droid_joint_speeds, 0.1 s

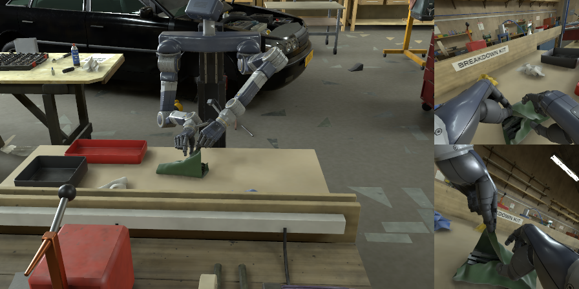R joints 6 14 -41 93 -53 -49 78, 594 -63 899, 69 9 -72, 70 -33 63, 28, tips 15 17 125, 15 76 126, 6 44 74, -10 40 66, -21 40 59. L joints 20 105 -130 75 10 6 138, 616 -13 948, -1 -50 -86, -91 37 -20, 0, tips 13 -41 125, 17 -49 125, 6 -45 63, -10 -43 56, -22 -42 51. Torso joints 560. Base. Camera 2276 159 1744, -90 -5 -43, -5 100 -1

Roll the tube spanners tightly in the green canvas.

[-0.07, 0.06, -0.01, -0.10, -0.12, -0.06, 0.15, 0.71, 0.000, 0.000, 0.000, 0.000, 0.000, 0.000, 0.000, 0.000, 0.000, 0.000, 0.000, 0.000, 0.000, 0.000, 0.000, 0.00, 0.00, 0.00, 0.00, 0.00, 0.00, 0.00, 1.00, 0.000, 0.000, 0.000, 0.000, 0.000, 0.000, 0.000, 0.000, 0.000, 0.000, 0.000, 0.000, 0.000, 0.000, 0.000, 0.000, 0.000, 0.000, 0.00]
